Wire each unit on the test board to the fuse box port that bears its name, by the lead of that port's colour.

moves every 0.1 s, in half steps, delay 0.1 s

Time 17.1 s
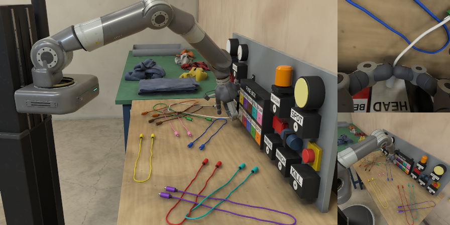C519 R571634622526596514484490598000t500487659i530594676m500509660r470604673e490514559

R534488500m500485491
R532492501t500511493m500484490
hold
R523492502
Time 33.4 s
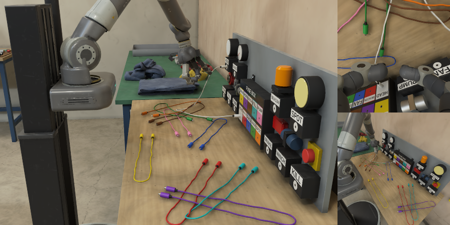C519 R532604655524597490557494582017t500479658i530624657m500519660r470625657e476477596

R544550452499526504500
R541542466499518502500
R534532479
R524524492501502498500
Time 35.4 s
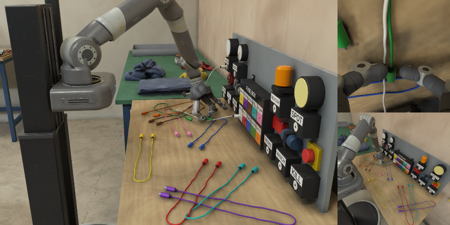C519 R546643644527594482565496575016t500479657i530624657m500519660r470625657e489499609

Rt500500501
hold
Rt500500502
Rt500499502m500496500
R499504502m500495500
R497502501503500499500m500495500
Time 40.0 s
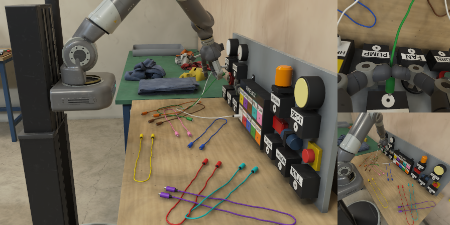C519 R558595655529594516481489598000t500485658i530594676m500505660r470595676e487479577

R526510504498500510500
R530510505496498509500
R528508504498498506500
R526504504
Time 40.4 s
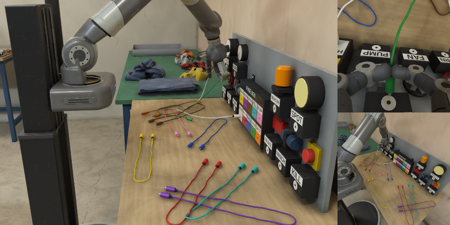C519 R564597656523596515480490598000t500485658i530594676m500505660r470595676e492484578

R523498502
R516496502
R512492502501500498500
R510488502501500496500
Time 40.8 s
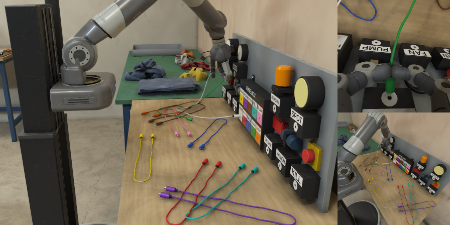C519 R568597657523596515480490598000t500485658i530594676m500505660r470595676e494488579

R507482503501502496500
R509478504500502494500
R516474504500500494500
R520472503502500494500t500511494m500483489
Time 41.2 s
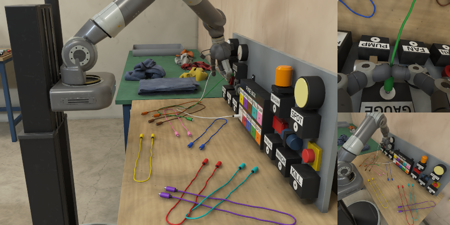C519 R568594658525596515481490598000t500485659i530594676m500505660r470595676e493486579

R526478499502500494500
R531486497
R536490496
R541490494
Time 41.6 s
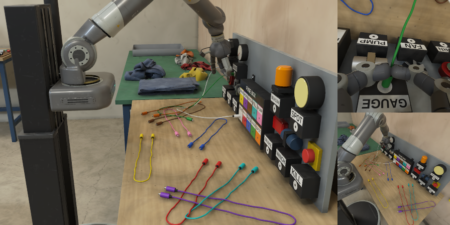C519 R568592659525595516481489598000t500484659i530594676m500505661r470595676e493486579

R541492494
R537494497
R529494496
R521494495
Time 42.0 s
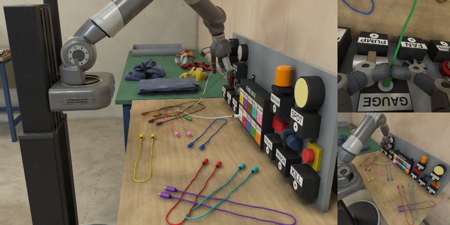C519 R569592659526595516481489598000t500484659i530594676m500505660r470595676e493486580

R512494496
R506494496
R506496496
hold
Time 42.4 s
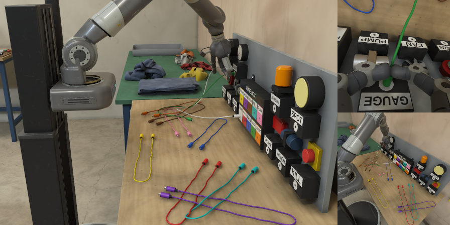C519 R569592658527595516481489598000t500484660i530594676m500505661r470595676e492485579

R506496496
R505496498
Rt500512492i500501500
Rt500508494i500508496m500490492r500508496
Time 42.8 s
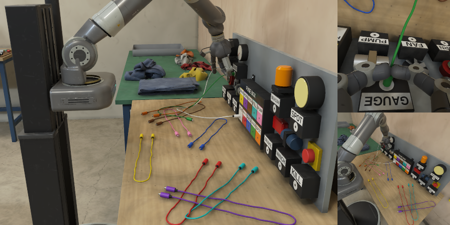C519 R569592658527595516481489598000t500484660i530595676m500505661r470595676e492485579

R503494499t500501497i500517491m500503497r500520489
R501492498t500496499i500525484m500512499r500519489
R499486497t500495499i500519487m500513500r500519487
R494474498t500495499i500514489m500512501r500514489
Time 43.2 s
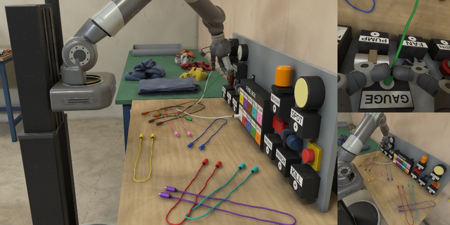C519 R569590658527595516481489598009t500482658i530617663m500514659r470615665e491484579

R485466499500502500500m500505501
R465470495498510499500t500499500
R445484492498520499500
R431508491498532499500m500499500
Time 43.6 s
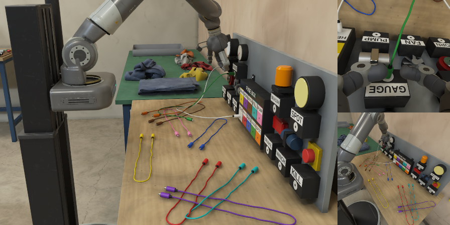C519 R564584657528595514486490598017t500479658i530624657m500519660r470624657e487480578

R426532487498542499500
R428548488496544499500
R432554487496544500500e477494538
R435560486496546500500e485502539
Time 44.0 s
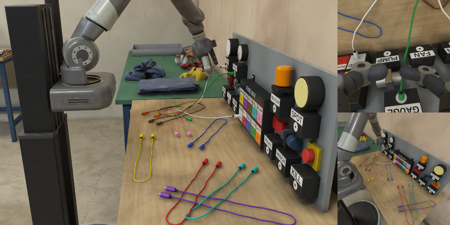C519 R546593654532595502520492598017t500479658i530624657m500519660r470624657e476473586

R437564485496546500500
R438568487496544499500
R440568488498542499500
R445568488497540501500
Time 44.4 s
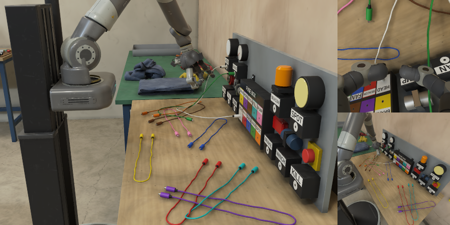C519 R533608651531594489552493585016t500479658i530624657m500518660r470624657e474476596

R450568490497538501500
R460562492497530501500
R469554492497522501500
R481542495500514500500
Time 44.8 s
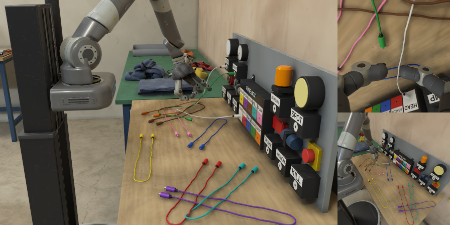C519 R524622648526594480571495571016t500479658i530624657m500518660r470625657e475482605

R490532498
R496518499500500500500
hold
hold
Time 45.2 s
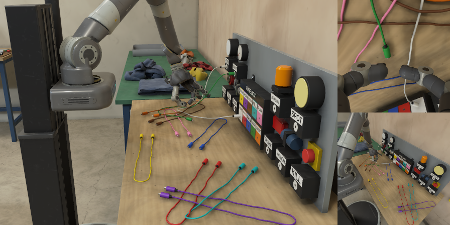C519 R522627648526594479572495569016t500479658i530624657m500518660r470625657e476484607

hold
R496512494500492500500
R492528488500484500500
R490544486500480500500
R493554489500482500500
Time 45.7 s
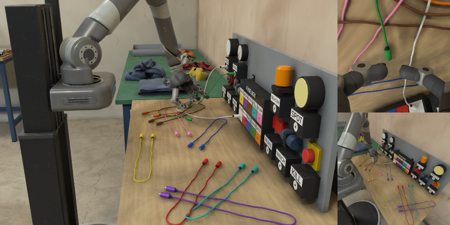C519 R521631647528594482566495575016t500479658i530624657m500518660r470625657e477485609

R497554492500488500500
R497548497
R499534497
R500520500
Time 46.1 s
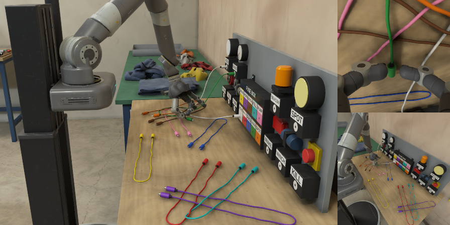C519 R520642645529594483561496579016t500479658i530624657m500518660r470625657e479491613

R500510500
hold
hold
R501500498t500504500m500495500
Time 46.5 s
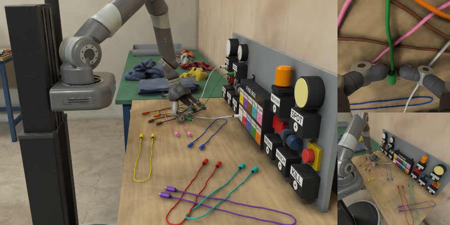C519 R520643645529594484561495579016t500479657i530625657m500518660r470625657e479492614

R501500498503500499500
Rt500504500m500495500
R503502499t500504500m500495500
R503504499m500495500
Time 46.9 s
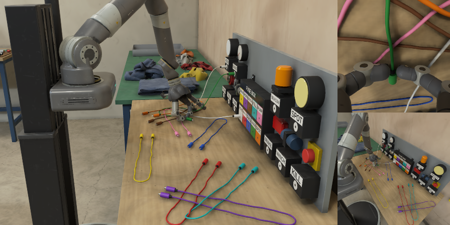C519 R520643645529594485561494579008t500483658i530625657m500513660r470625657e479491614

Rt500499500m500499500
Rt500503499i500497503m500494497r500497503
Rt500507497i500494505m500488493r500493506
Rt500510495i500493506m500484490
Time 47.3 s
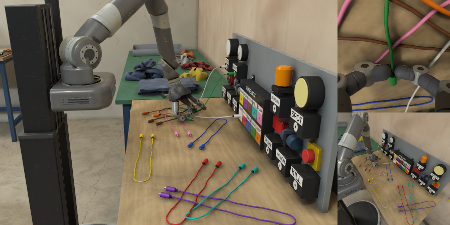C519 R521643645529594485561494579002t500484657i530624658m500510659r470623659e479491614

R500500500i500493506r500492506
R493486502t500509495i500492506r500492506
R489468502m500486492r500492506
R486442492498492499500i500492506r500492505
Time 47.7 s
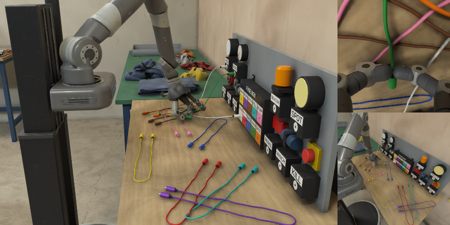C519 R520641646530594485561493579000t500485657i530617663m500509659r470615665e478490613

R490422477500484500500t500506497i500492505m500490495r500492505e476438444
R502418449500478500500t500505498i500492505m500491496r500492505
R517424425500472500500t500506497i500492505m500490495r500492505
R527432416500470500500t500508496i500492505m500488493r500492505
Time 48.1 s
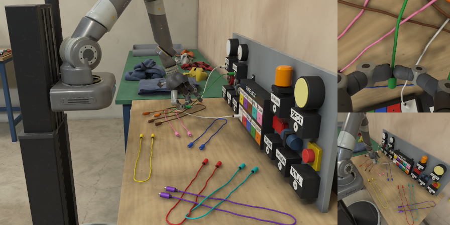C519 R520623636532594491547493588001t500485657i530607670m500509659r470604672e471474598

R533438412500472500500t500509495i500492505m500486492r500493503
R539448408500472500500t500510495i500491504m500485491r500496502
R542464405502472501500i500493503r500497501
R546498406502472501500i500495502r500497501
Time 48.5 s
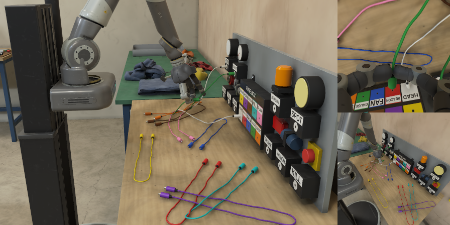C519 R528612616534594499526492596000t500486657i530597675m500509659r470598675e466464579

R550528408501472498500
R552546408501472498500
R551548410500474500500
R550544414500478500500
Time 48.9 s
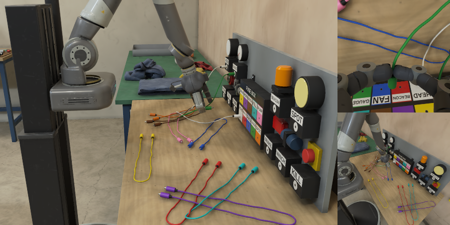C519 R538619599534594506507491599000t500486657i530595676m500509659r470597675e471466573

R550538423503478499500
R546534436500480500500e549534427
R541528447500484500500e543534409
R539524453500488500500
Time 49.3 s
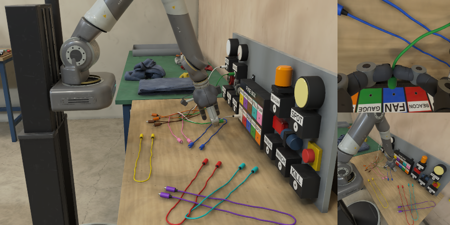C519 R549628582532594512490490599000t500486657i530595676m500509659r470595676e485475556

R540524457501488498500
R545524459503488499500
R548524463502490501500
R545520472t500509495m500486492
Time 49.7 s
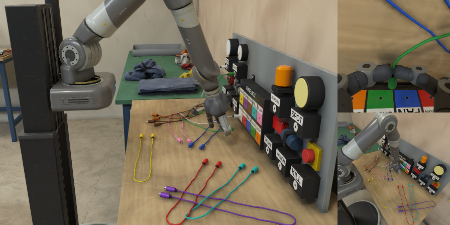C519 R558634573531594516481490598000t500486657i530595676m500509659r470595676e491486534

R531516490501498498500t500508496m500487493
R517506500t500507497i500499501m500489494r500499501
Rt500504498m500493496
hold
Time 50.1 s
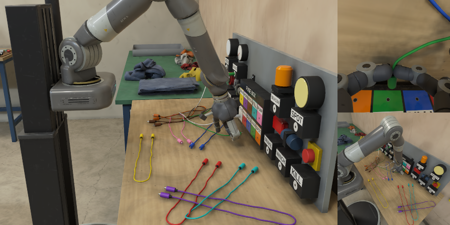C519 R563636572531594516480490598000t500486658i530595676m500509660r470595676e493490530

Rm500492496
hold
R502500501
R508500501499500502500
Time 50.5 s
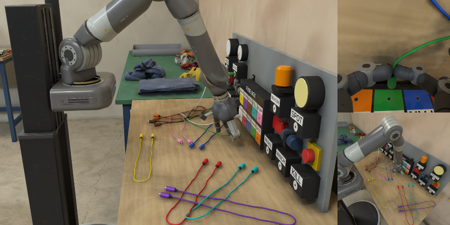C519 R563636572531594516481490598001t500486658i530594677m500510660r470594677e493490530

R516498502499500504500
R525494501500500506500
R531494503500498506500
R529498502
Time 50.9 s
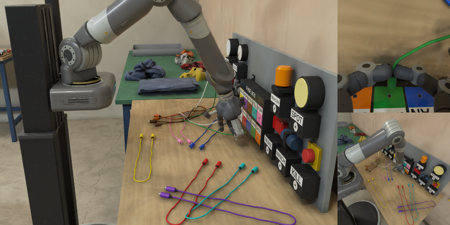C519 R568635572527595516481490598001t500486658i530594677m500510660r470594677e494495525

R525500503499500502500
R521498501
R518498503
R517494506
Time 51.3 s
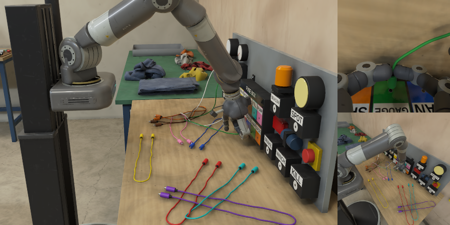C519 R572635573526595515481490598001t500486658i530594677m500510660r470594677e496498524

R515492510
R520492510t500505497i500501499r500501499
R522494508t500506497m500490495
R525496507t500508496m500488493
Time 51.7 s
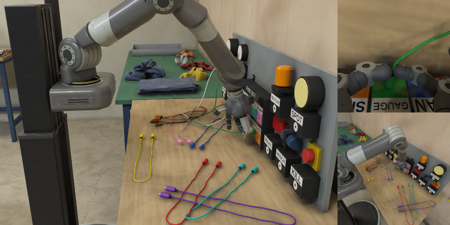C519 R575634574526595515481490598001t500485658i530594676m500510660r470594676e497500525

R528496506m500486492
R528496506t500509495m500485492
R525496507t500510495m500484491
R517496506
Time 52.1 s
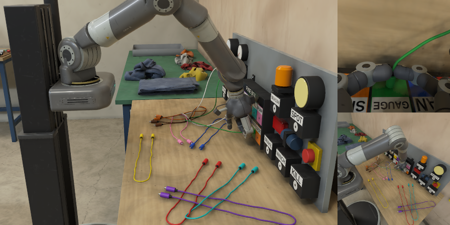C519 R575634574526595515482489598001t500486657i530595676m500510659r470595676e498500525

R509496505
R500496504
R494498504
R494498504
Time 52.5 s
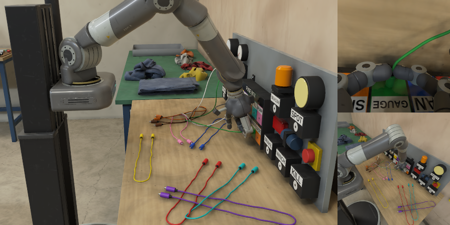C519 R575633574527595515482490598000t500485658i530595676m500509660r470595676e497499525

hold
hold
Rm500484491
Rt500509494i500503499m500487492r500503499
R495498502t500503497i500516492m500497496r500514492
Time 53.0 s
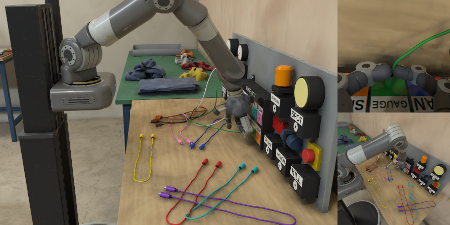C519 R575633574527595515481490598000t500485658i530595676m500508660r470595676e497498525

R492496503t500496499i500519489m500507499r500521487
R490490503t500494500i500520487m500510500r500522486
R489476500t500494500i500516489m500510501r500518487
R487460500t500496500i500511491m500506501
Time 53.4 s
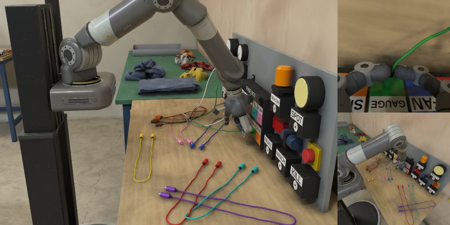C519 R573632574527595515481490598011t500481658i530616664m500515659r470618663e495496525

R474446501500506500500t500499500i500506495m500502501
R460432500500514500500
R443426504498526499500i500504496
R432430504498538499500i500502498
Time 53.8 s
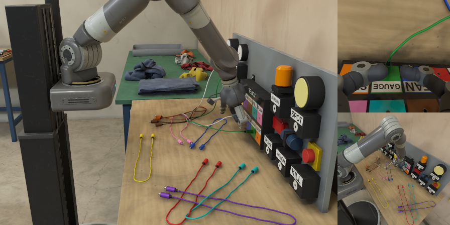C519 R567619574528595513488490599017t500479658i530624658m500519660r470625657e485482529

R424454508497546501500
R422480509497552501500i500503497
R424498510498552499500i500503497e459454587
R424508510498552499500e469468576
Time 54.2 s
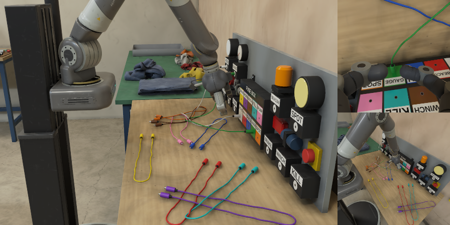C519 R552611575531595503519491598017t500479658i530623659m500519660r470625657e475469543

R424516508497552501500
R426520509497554501500
R424524508495556502500
R422528509495556502500
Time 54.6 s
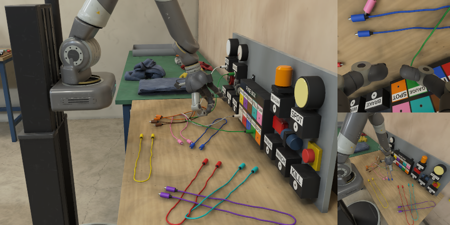C519 R533614577529595487560492580017t500479658i530623659m500519660r470625657e469464561

R424530508497554501500
R429530507497552501500
R438528506497548501500
R448526508499540502500
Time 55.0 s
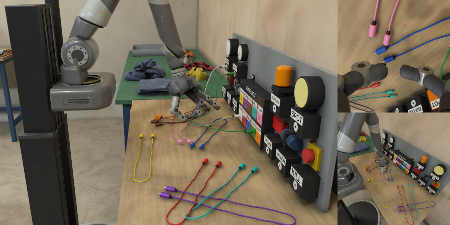C519 R517620578521594474587494550017t500479658i530622659m500519660r470625657e471466570

R462526505499526502500
R475528503499514502500
R489520502
hold
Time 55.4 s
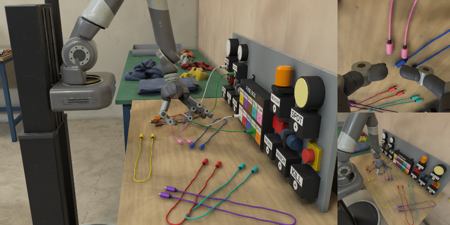C519 R509626579515594471594495534017t500479658i530622659m500519660r470625657e475469573

hold
R498516499
R499536497
R501550498500498500500
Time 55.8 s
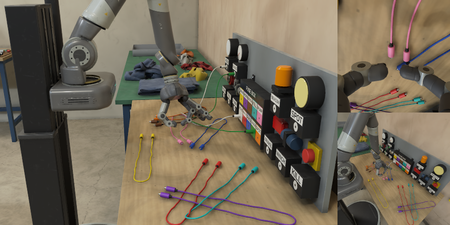C519 R509628579515594471594495534017t500479658i530622659m500519660r470625657e476470574

R501554498e545540521
R500550500
R500542500
R499530502
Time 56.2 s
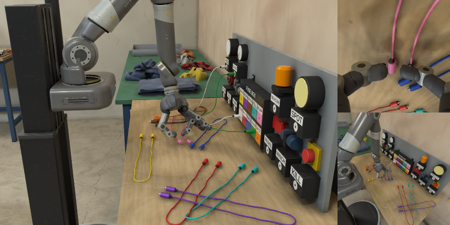C519 R509639579515594471594496534017t500479658i530622659m500519660r470625657e486478578

R500518500
R500510500i500503497
Ri500503497
Ri500503497
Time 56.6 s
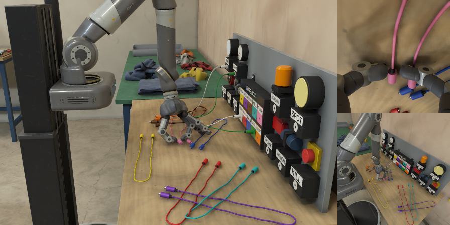C519 R509643579517594472594494534017t500479658i530624658m500519660r470625657e488481581

Ri500504496
hold
Ri500503496
hold
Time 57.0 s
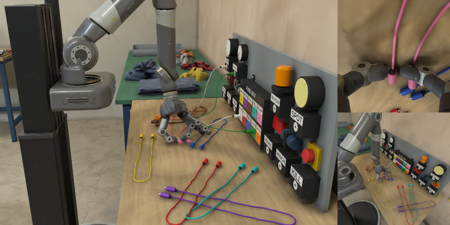C519 R509643579516594471594494534016t500480657i530625656m500519660r470625657e488481581

Ri500503496
Rt500504501i500500499m500495500
hold
Ri500500499m500494500
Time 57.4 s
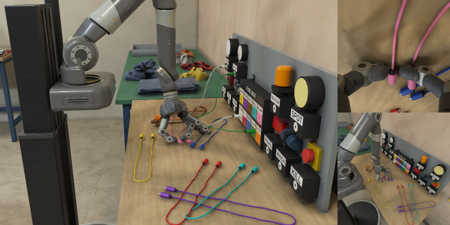C519 R509643579516594472594494534011t500482658i530624657m500516660r470625657e488481581

R500504500t500504500i500501500m500494499
Rm500494499
Rt500500499m500497498
Rt500504498i500495504m500491495r500495504
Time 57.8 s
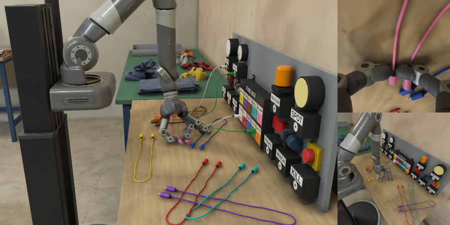C519 R509643579516594471594495534004t500484657i530626656m500512660r470625657e488481581

Rt500508496i500493506m500486492r500493506
R500494500t500509495m500485491r500492506
R499478502t500509495i500493506m500486492r500492506
R501456509499494502500t500509495i500492506r500492506
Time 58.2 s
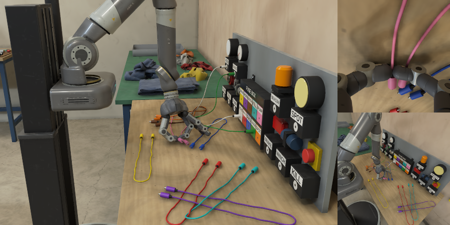C519 R509641579516594471594495534000t500485657i530621660m500508658r470616663e487480580

R507434522500486500500t500506497i500492506m500491495r500492505
R512426537500476500500i500492506m500492496r500492505
R517428551500466500500t500507497i500492505m500490495r500492505
R524434562500460500500t500508496i500492505m500489494r500492504
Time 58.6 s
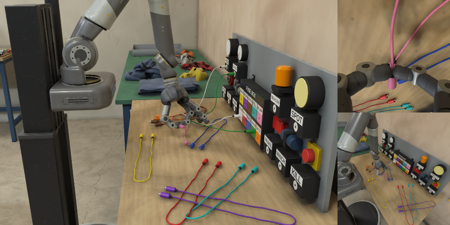C519 R512626587521595475586494551000t500485657i530611667m500509659r470606670e475469576

R528438568500456500500t500509496i500492505m500487493r500492504
R529446571502456501500t500510495i500492505m500485492r500493504
R533452572503454499500i500492505
R535468573503454499500i500491504m500485491r500495503
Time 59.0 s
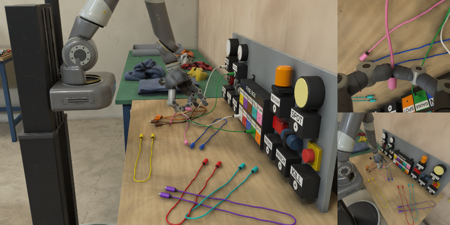C519 R519614603529595484564493576000t500486658i530601673m500508659r470598674e467464574

R536492574503454499500t500510494
R538518574503454499500
R541534573503454499500
R543540572502456501500e559544514
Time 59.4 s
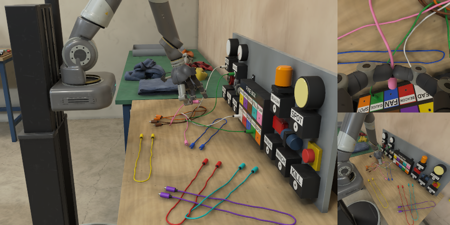C519 R527616620532595496534492594000t500486658i530595676m500508659r470595676e474468577

R546542571502458501500e562548513
R551544568504458500500e559552514
R556544568504458500500e560556510
R560542563503462499500e561562504
